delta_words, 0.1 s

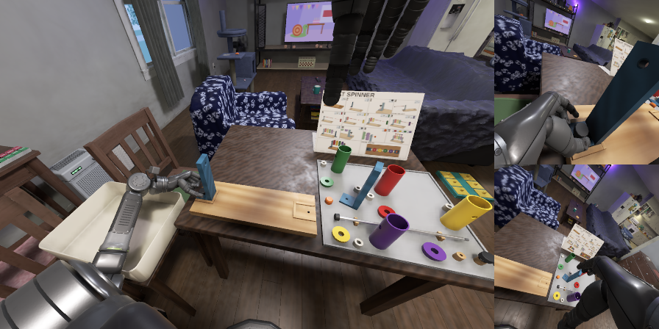R 108 65 225, 0 100 0, 48 0 88, 96, tips 15 -12 123, 21 106 124, 4 106 125, -13 107 122, -28 104 102. L -197 530 460, 80 57 -19, -23 0 -97, 27, tips 17 -15 125, 15 -72 126, 6 -44 74, -10 -40 66, -21 -39 59. Base. Head 29 37. Camera 580, -3 66 75, 100 4 0

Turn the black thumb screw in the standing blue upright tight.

R left 1 L left 16 up 1 tipaway 0 close 7t498493499i500500500m500500500l500500500 B500500500 E500500
